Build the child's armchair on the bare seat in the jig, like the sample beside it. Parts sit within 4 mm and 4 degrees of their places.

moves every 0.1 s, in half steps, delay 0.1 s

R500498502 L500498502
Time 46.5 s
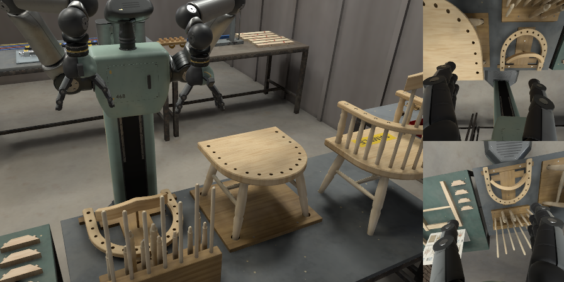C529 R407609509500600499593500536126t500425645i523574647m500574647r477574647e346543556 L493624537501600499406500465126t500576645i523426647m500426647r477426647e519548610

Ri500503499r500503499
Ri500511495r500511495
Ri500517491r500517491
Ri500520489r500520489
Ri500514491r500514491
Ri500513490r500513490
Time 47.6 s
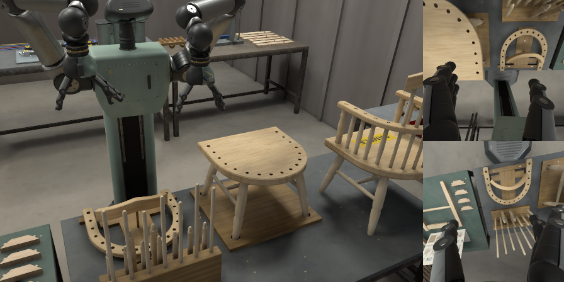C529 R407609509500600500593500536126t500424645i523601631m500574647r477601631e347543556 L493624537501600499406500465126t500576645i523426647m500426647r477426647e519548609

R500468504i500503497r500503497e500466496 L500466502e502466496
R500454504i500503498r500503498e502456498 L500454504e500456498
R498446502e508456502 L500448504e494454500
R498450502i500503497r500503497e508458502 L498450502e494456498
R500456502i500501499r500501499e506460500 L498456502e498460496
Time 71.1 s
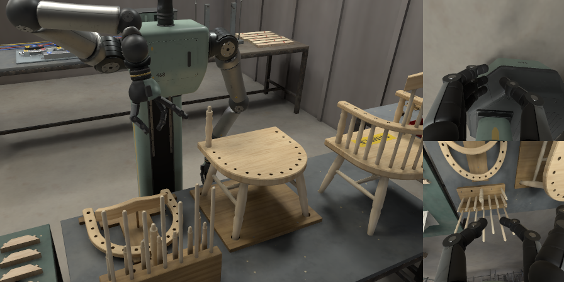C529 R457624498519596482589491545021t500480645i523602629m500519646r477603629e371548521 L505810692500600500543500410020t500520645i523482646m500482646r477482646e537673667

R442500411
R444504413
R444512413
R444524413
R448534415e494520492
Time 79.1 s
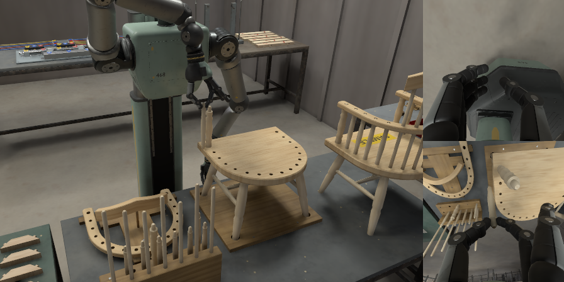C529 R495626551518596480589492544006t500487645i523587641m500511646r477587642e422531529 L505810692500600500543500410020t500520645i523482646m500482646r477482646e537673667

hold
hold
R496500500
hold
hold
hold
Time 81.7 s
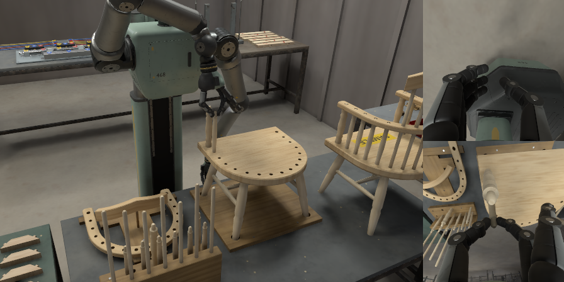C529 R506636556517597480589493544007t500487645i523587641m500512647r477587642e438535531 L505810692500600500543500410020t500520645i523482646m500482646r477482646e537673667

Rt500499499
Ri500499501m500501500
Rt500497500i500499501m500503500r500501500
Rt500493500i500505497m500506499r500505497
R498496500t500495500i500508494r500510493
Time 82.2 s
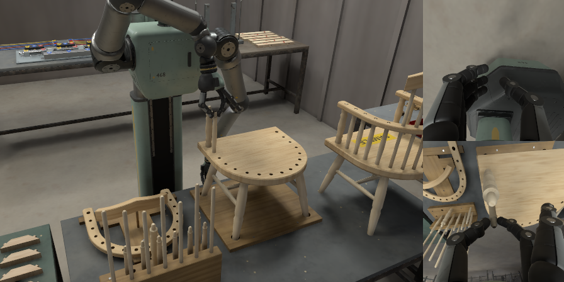C529 R506637556517596480589493544012t500485645i523587641m500514647r477588641e439535531 L505810692500600500543500410020t500520645i523482646m500482646r477482646e537673667

R498480500i500506495m500503500r500506495
R496462500i500510492r500509492
R490446494i500510492r500506495
R482442480i500508493r500507494
R465460453r500505496e436486487
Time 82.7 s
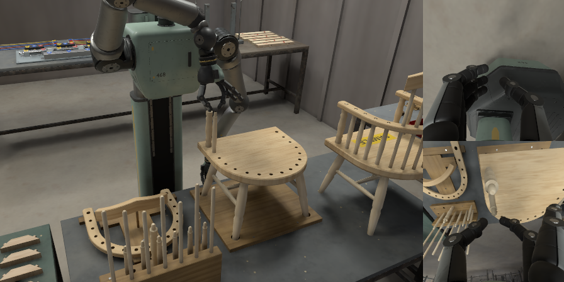C529 R505628555518596480589493544020t500480645i523596635m500518647r477599632e434532532 L505810692500600500543500410020t500520645i523482646m500482646r477482646e537673667

R447484429i500504497e423500472
R438498415e415512464
R436500413e415518464
R438500417e417520470
R438500415i500504496e414522474
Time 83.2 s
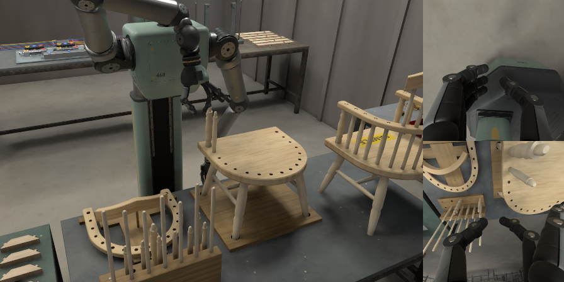C529 R491624534518596481589492544020t500480645i523599633m500518647r477603629e413533525 L505810692500600500543500410020t500520645i523482646m500482646r477482646e537673667

R438500415500500500500e416524480
R440498417i500504496e422524486
R438498415e422526490
R438498417i500504496e430528495
R438498415e434528497
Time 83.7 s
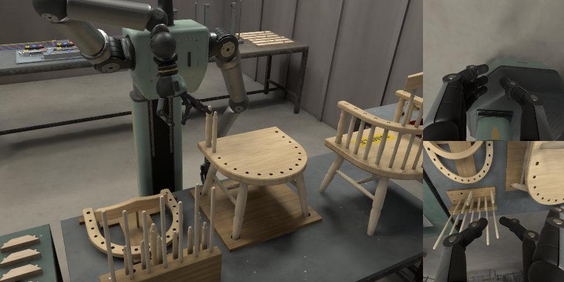C529 R474625510518596481589492544020t500480645i523599632m500518647r477603629e391540519 L505810692500600500543500410020t500520645i523482646m500482646r477482646e537673667

R440500417498500500500e442526499
R440500417e446526501
R440502417e454526501
R442506417500500500500i500504496e462526499
R442514417e468528497
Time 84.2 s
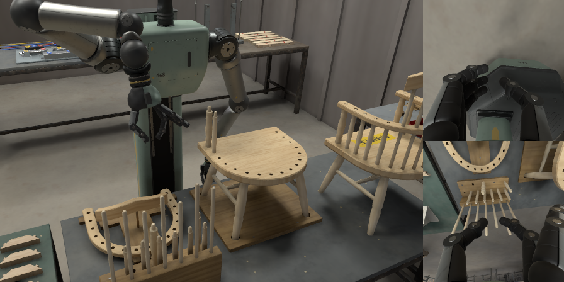C529 R458625486519596481589492545020t500480645i523599633m500518647r477603629e375548519 L505810692500600500543500410020t500520645i523482646m500482646r477482646e537673667

R446526419e476528494
R450538421e482530490
R455552427i500504496e488532488
R461566431
R471576441e494552476
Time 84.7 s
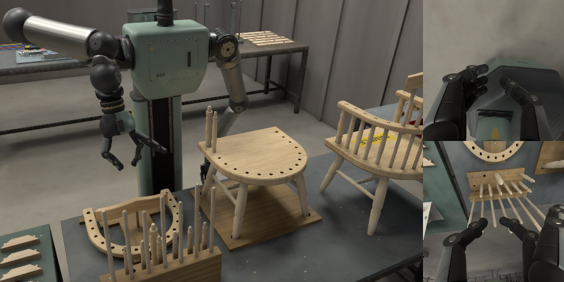C529 R444636463519596481589492545020t500480645i523598633m500518647r477603629e369557517 L505810692500600500543500410020t500520645i523482646m500482646r477482646e537673667

R479586452498500498500e495566472
R485594464i500504496e499566474
R493596472
R500600478
R504600484
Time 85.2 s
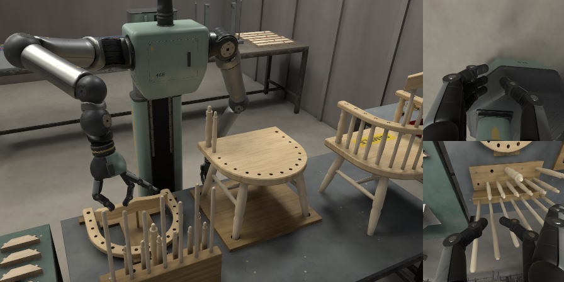C529 R440658452519596481589491545020t500480645i523598633m500518647r477603629e369572510 L505810692500600500543500410020t500520645i523482646m500482646r477482646e537673667

R506594488i500506494
R506584492
R504562494
R502542496i500504496e508532492
R500520500
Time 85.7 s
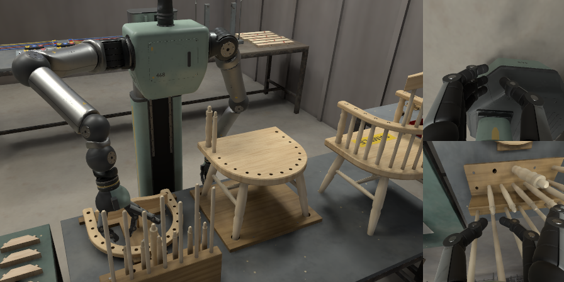C529 R441684448519596481589491545020t500480645i523599632m500518647r477603629e374583505 L505810692500600500543500410020t500520645i523482646m500482646r477482646e537673667

hold
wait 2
Ri500504496
hold
R502498502
hold
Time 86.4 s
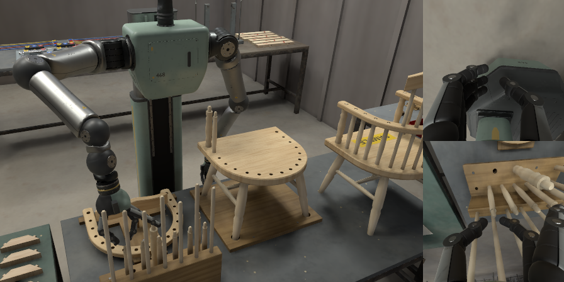C529 R441686448519596480589491545020t500480645i523598633m500518647r477603629e374586505 L505810692500600500543500410020t500520645i523482646m500482646r477482646e537673667

Ri500504496
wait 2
R502508500
R504518496i500504496
R504524494
R504524496t500501500i500505496m500498500
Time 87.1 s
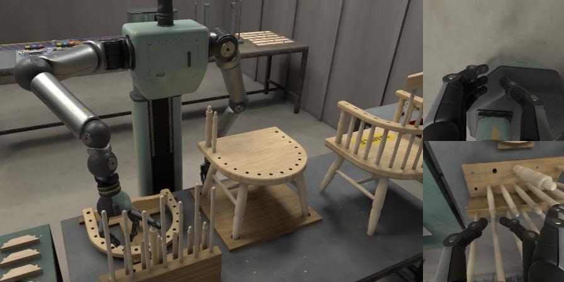C529 R442687448519596481589491545020t500480645i523598633m500518647r477603629e376587504 L505810692500600500543500410020t500520645i523482646m500482646r477482646e537673667

R502522500500502502500m500496499r500499501
R500516502t500505499i500502498m500492497r500496504
R500510502t500502500i500503497m500498500r500500499
Rt500504501m500497501r500501499
Rt500503501
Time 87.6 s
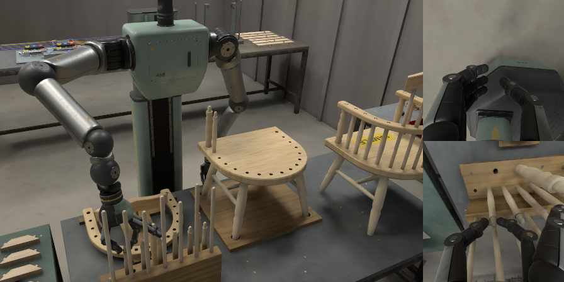C529 R442693447518596481590492544012t500483644i523599633m500513645r477600631e378590503 L505810692500600500543500410020t500520645i523482646m500482646r477482646e537673667

Rt500504501m500496501
R500498500t500505500m500495500
R500496500t500506500m500494500
R500480502t500503499m500496498r500499501
R500462502t500505497i500501499m500491495r500496504
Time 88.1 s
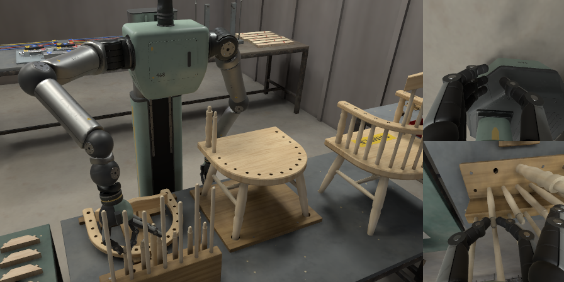C529 R442693446518596480590492544007t500486646i523599632m500512648r477603629e378590503 L505810692500600500543500410020t500520645i523482646m500482646r477482646e537673667

R500442504t500507496i500497502m500487493r500494505
R498426506i500494504r500494505e486462510
R498410508t500509496i500494504m500487495r500494505e486456512
R498400508i500497502r500494505e486454514
R498394508i500499500r500494505e484456516
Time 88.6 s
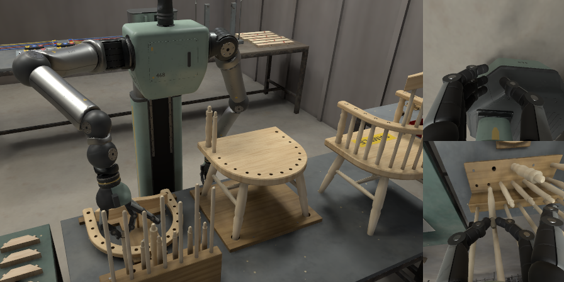C529 R442677447519596480589492544005t500487645i523590639m500510646r477597634e374582505 L505810692500600500543500410020t500520645i523482646m500482646r477482646e537673667

R496394510i500501499r500494504e488456516
R496392510r500496503e492456516
R498396510i500503498r500497502e498458514
R504396516r500496502e502456514
R511398526r500499501e504452516
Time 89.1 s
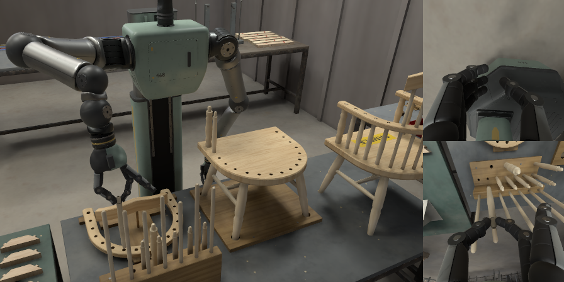C529 R441648450519596480589492544005t500487645i523585643m500510647r477590639e371570510 L505810692500600500543500410020t500520645i523482646m500482646r477482646e537673667

R523408544r500498501e506444520
R533424561r500497502e510438524
R543450573r500498501e512448522
R552468581e514464514
R556486585e516480504
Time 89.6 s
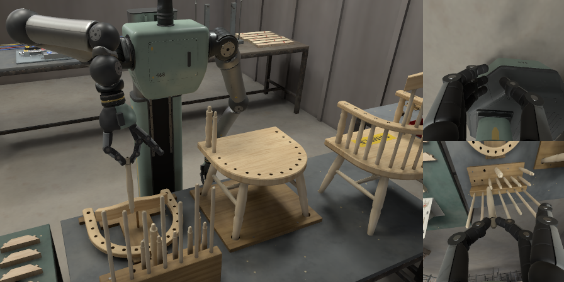C529 R447627461518596480589492544005t500487645i523585642m500510647r477586642e372556515 L505810692500600500543500410020t500520645i523482646m500482646r477482646e537673667

R558496587r500498501e520484500
R558498587e528472505
R558498587e534462511
R556500589e540468507
R556500587r500498501e544476501
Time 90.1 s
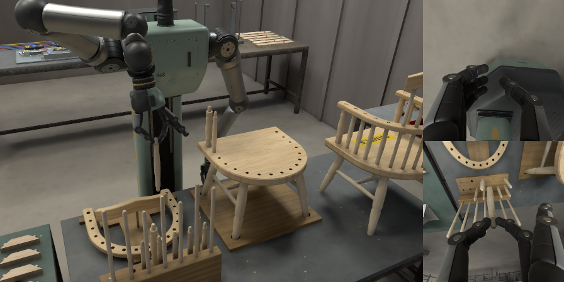C529 R464625487518596480589492544005t500487645i523585642m500510647r477584643e380548517 L505810692500600500543500410020t500520645i523482646m500482646r477482646e537673667

R556500585e550478501
R558500587e558476503
R556498587
R556498587
R556500585
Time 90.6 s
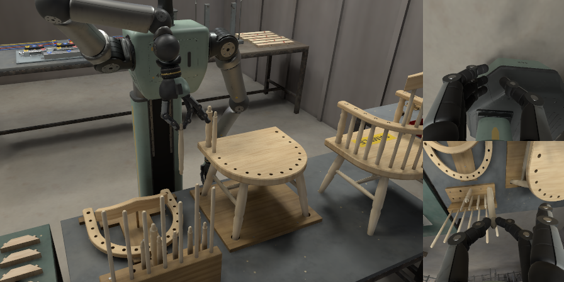C529 R479625508518596480590492544005t500487645i523585642m500510647r477582644e395541518 L505810692500600500543500410020t500520645i523482646m500482646r477482646e537673667

R556500587500498498500e576476517
R556500587
R552498583
R543498569500500500500
R529498547
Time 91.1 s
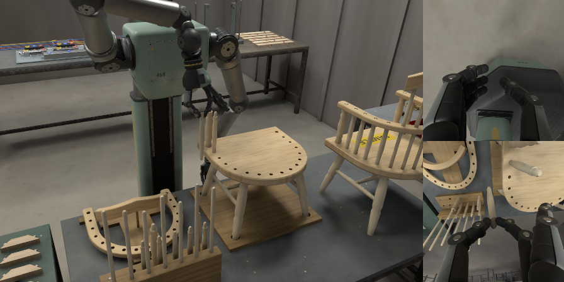C529 R496626534519596480589492545005t500487645i523586642m500510647r477582644e416535523 L505810692500600500543500410020t500520645i523482646m500482646r477482646e537673667

R514498524
hold
R496500500
hold
hold
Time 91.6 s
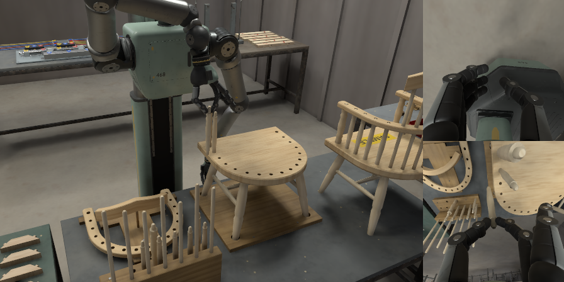C529 R500626540518596480589492544005t500487645i523586642m500510647r477582644e422534525 L505810692500600500543500410020t500520645i523482646m500482646r477482646e537673667

hold
hold
R496498500
hold
hold
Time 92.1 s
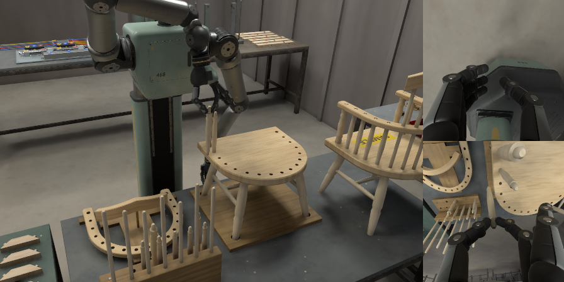C529 R500626540518596480589492545005t500487645i523586642m500510647r477582644e422534525 L505810692500600500543500410020t500520645i523482646m500482646r477482646e537673667

hold
R512502508
R528504517e530498513
R540506523500500498500e542500517
R544508523e546502515
R532512517
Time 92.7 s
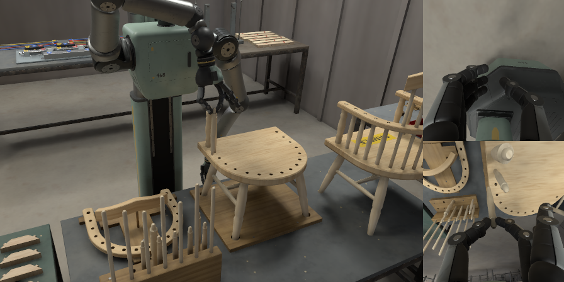C529 R506627543519596480589492545005t500487645i523586642m500510647r477582644e428534527 L505810692500600500543500410020t500520645i523482646m500482646r477482646e537673667

R516514510
R502516504502500498500
R498518502
R496518500
R498516502
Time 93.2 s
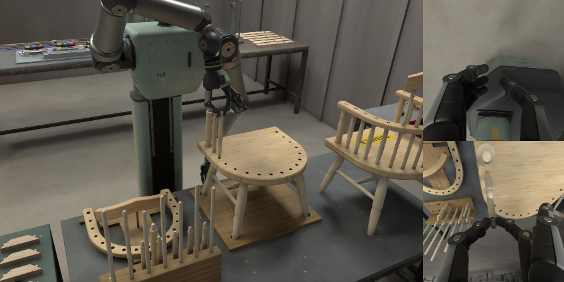C529 R511631546520596481589491544005t500487645i523586642m500510647r477582644e434537528 L505810692500600500543500410020t500520645i523482646m500482646r477482646e537673667

R498508502
hold
hold
hold
hold
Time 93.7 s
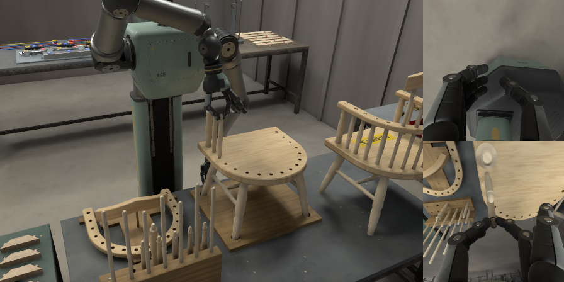C529 R511634546520596481589491544005t500487645i523586642m500510647r477582644e435538527 L505810692500600500543500410020t500520645i523482646m500482646r477482646e537673667

R498506502
R498512502t500506498i500502499m500489496r500499500
R498514500t500502500i500501500m500496499
R496512500t500499500m500501500r500501500
Ri500499500r500501500
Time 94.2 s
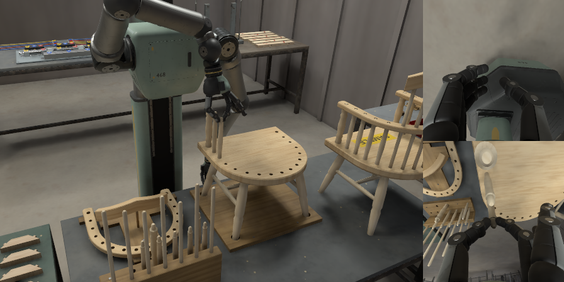C529 R511636546520596481589491544006t500486645i523587641m500511647r477581644e436539526 L505810692500600500543500410020t500520645i523482646m500482646r477482646e537673667

Rt500499500
Rt500499500m500501500
Rt500496500i500504498m500503500r500501499
Rt500492500i500506496m500508500r500507495
R498496500i500512493m500506500r500514491
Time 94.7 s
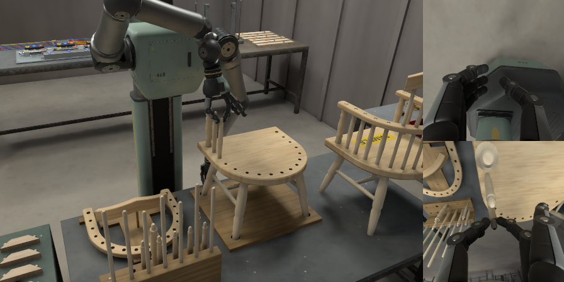C529 R511637546520596481589491544011t500484645i523582644m500513647r477583643e437539526 L505810692500600500543500410020t500520645i523482646m500482646r477482646e537673667

R498480502t500496500i500516489r500516489
R496462500t500499500i500514490r500513491
R492448494i500508494r500508494e474472513
R484442484i500504497r500505496
R465460459i500504497
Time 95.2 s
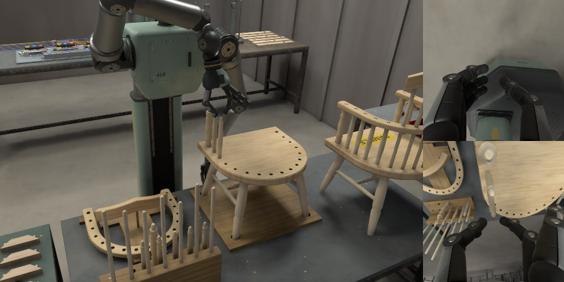C529 R510628544520596481589491544022t500479645i523595635m500519647r477601631e433536528 L505810692500600500543500410020t500520645i523482646m500482646r477482646e537673667

R445482433
R438496421i500504496r500501499
R436500417i500504496e422512474
R436500421e424512483
R436498421i500507494
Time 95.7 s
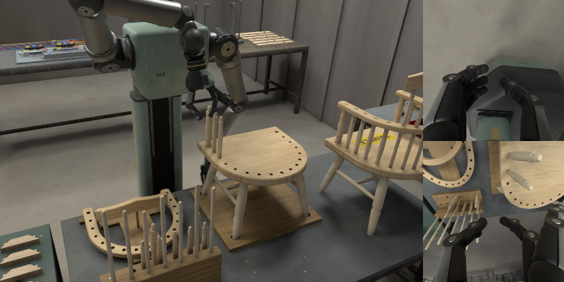C529 R498625527520596481589490544022t500479645i523598633m500519647r477602630e414536522 L505810692500600500543500410020t500520645i523482646m500482646r477482646e537673667

R436498421r500502498
R436500419i500504496
R436500419e436518495
R438500421i500500499
R440500423i500504497
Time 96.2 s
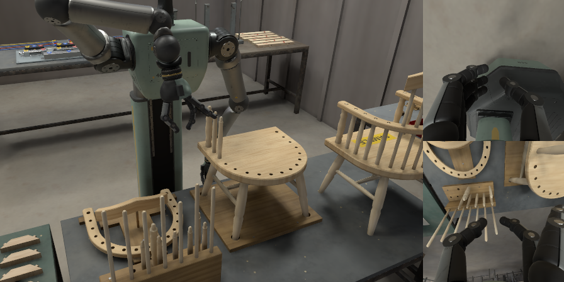C529 R480625505520596481589490544022t500479645i523600631m500519647r477601631e393542518 L505810692500600500543500410020t500520645i523482646m500482646r477482646e537673667

R438502421i500504496
R440510421
R442520421i500501499e466522497
R445530425
R449540427
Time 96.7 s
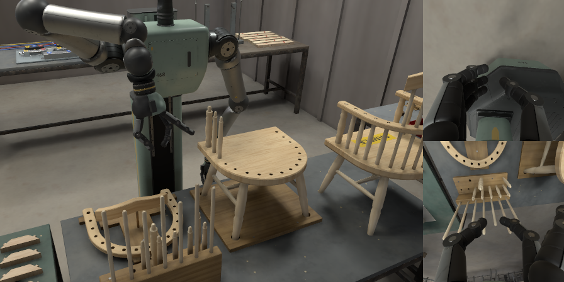C529 R462628480520596481589490544022t500479645i523603629m500519647r477601631e379549516 L505810692500600500543500410020t500520645i523482646m500482646r477482646e537673667

R455556431
R463566437
R473576447e496552476
R479586456e501556474
R489592466
